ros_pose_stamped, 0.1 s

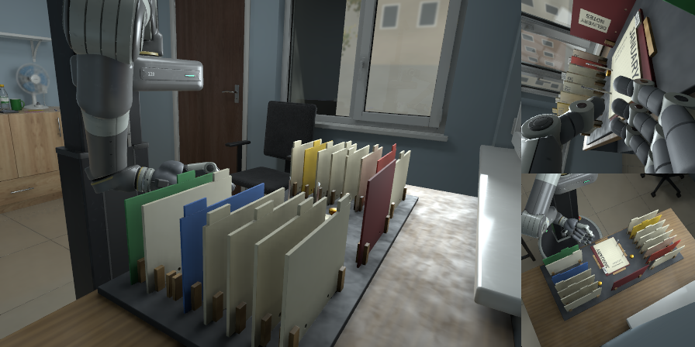R 340 28 75, 81 57 -15, 3 -29 -96, 7, tips 0 -16 175, 30 15 177, 0 14 178, -30 14 178. Base. Camera 827 -574 342, -52 81 -27, 84 55 4
pose: {position: {x: 0.3403, y: 0.0285, z: 0.0755}, orientation: {x: -0.713, y: 0.258, z: -0.371, w: 0.535}}
gripper: {position: 0.0074}
thumb: {thumb_x: 0.0000, thumb_y: -0.0163, thumb_z: 0.1750}
index: {index_x: 0.0303, index_y: 0.0146, index_z: 0.1771}
middle: {middle_x: 0.0000, middle_y: 0.0143, middle_z: 0.1778}
ring: {ring_x: -0.0303, ring_y: 0.0137, ring_z: 0.1775}
base: {forward: 0.0000, left: 0.0000, turn_left: 0.000}

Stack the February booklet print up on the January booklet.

pose: {position: {x: 0.3480, y: 0.0335, z: 0.0865}, orientation: {x: -0.726, y: 0.208, z: -0.381, w: 0.533}}
gripper: {position: 0.0108}
thumb: {thumb_x: 0.0000, thumb_y: -0.0181, thumb_z: 0.1760}
index: {index_x: 0.0303, index_y: 0.0157, index_z: 0.1780}
middle: {middle_x: 0.0000, middle_y: 0.0157, middle_z: 0.1782}
ring: {ring_x: -0.0303, ring_y: 0.0149, ring_z: 0.1776}
